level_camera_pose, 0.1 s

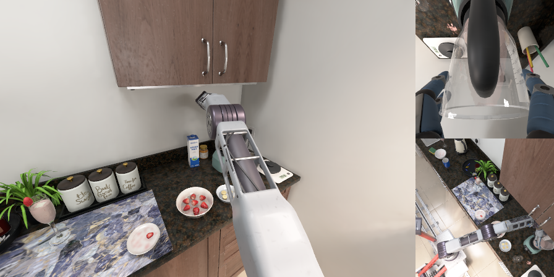R 131 308 899, 60 72 35, -52 1 85, 115, tips 18 -64 148, 18 66 148, -18 71 144, -18 -69 146. Base. Camera 611, 0 40 92, 100 0 0
R533577475560572535448501585115t500500500i500500500m500500500r500500500 B500500500

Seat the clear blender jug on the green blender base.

R533581476559572536448501585100t500541499i500436495m500445503r500556501
